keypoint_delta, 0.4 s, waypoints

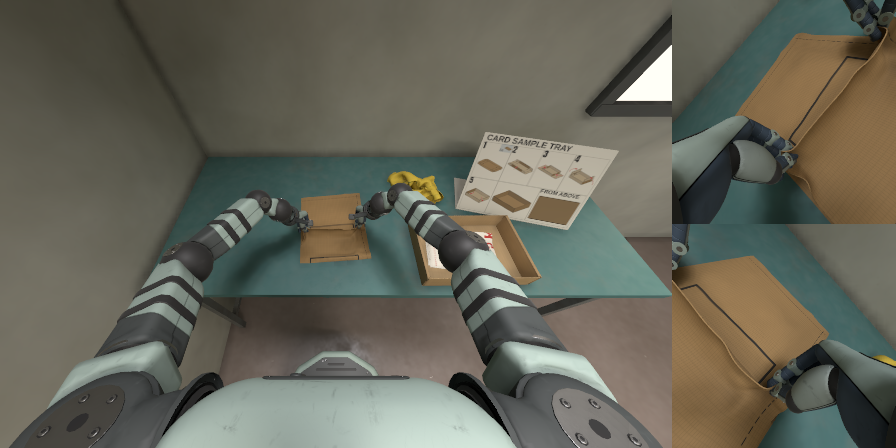R 83 708 484, -14 96 -24, -16 22 96, 0, tips 10 36 103, 18 38 104, 3 40 106, -10 38 102. L -114 710 463, 14 96 -24, -16 -22 -96, 0, tips 14 -43 101, 18 -47 105, 5 -43 105, -11 -39 102. Base. Head 0 55. Camera 1547, 0 82 57, 100 0 0

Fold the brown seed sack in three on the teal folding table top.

R499511511502497494502499494t509536475i496476485m502485490r500501500 L499511511502496490502500498t505471478i498525486m499511493r500500500 B500500500 E499500
